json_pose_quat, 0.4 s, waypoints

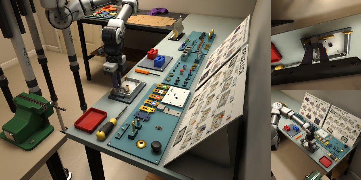R 566 -71 49, 0 5 -100, 2 100 5, 19. Camera 967 -725 529, -36 75 -56, 91 42 -2
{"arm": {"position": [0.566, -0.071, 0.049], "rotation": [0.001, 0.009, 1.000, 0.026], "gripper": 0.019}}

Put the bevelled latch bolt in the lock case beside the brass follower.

{"arm": {"position": [0.566, -0.073, 0.046], "rotation": [0.001, 0.009, 0.999, 0.039], "gripper": 0.000}}
